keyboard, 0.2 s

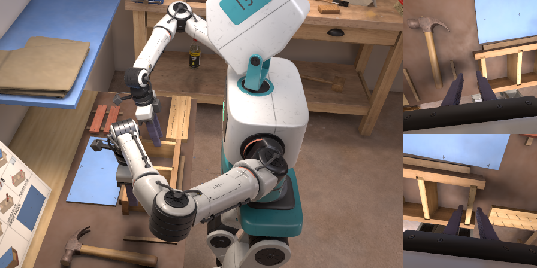R -87 1038 1137, 26 97 -2, 4 0 100, 36. L -131 990 836, 5 100 6, 6 -7 100, 36. Base. Camera 1974, 4 66 75, 100 -6 0

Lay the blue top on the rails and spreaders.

R> a16 r13 w9 k2 q3 j1 L> a35 f19 w20 i4 e1 l4 z5
